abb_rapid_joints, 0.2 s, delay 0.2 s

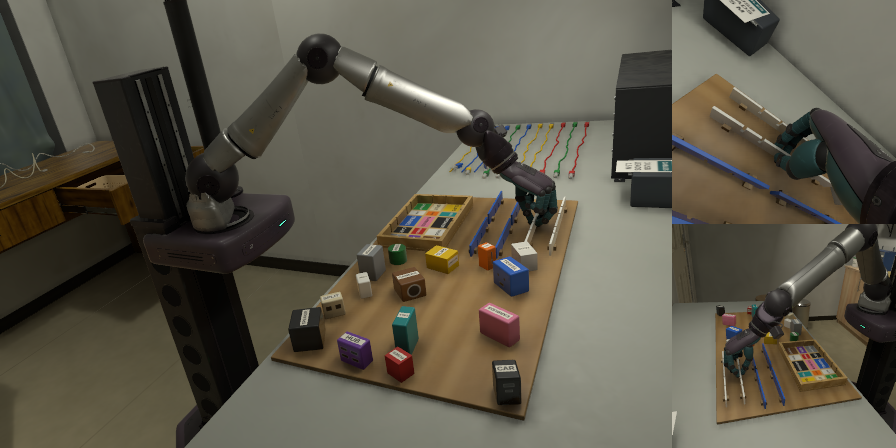R joints -31 53 -11 69 -18 26 41, 699 258 810, 0 0 -100, 100 0 0, 0, tips 15 39 124, 24 53 125, 6 53 125, -10 43 57, -21 39 55. Torso joints 577. Base. Camera 861 -785 1300, -49 77 -40, 87 47 -17
MoveAbsJ [-30.8,53.4,-10.6,69.0,-17.9,25.6,40.9], vmax, fine, tool0;
g_MoveTo 0.0;
Set_thumb [14.8,39.3,123.7];
Set_index [23.5,53.1,125.4];
Set_middle [5.9,53.4,124.6];
Set_ring [-10.0,42.9,56.5];
Set_little [-21.0,39.3,55.1];
Set_torso [577.4];
Set_base [0.0,0.0,0.0];

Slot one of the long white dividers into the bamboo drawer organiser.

MoveAbsJ [-30.5,51.6,-10.0,68.7,-17.7,27.6,39.9], vmax, fine, tool0;
g_MoveTo 0.3;
Set_thumb [16.2,54.4,117.7];
Set_index [21.2,44.2,121.9];
Set_middle [5.9,46.9,121.7];
Set_ring [-10.2,42.8,56.0];
Set_little [-20.3,39.2,55.8];
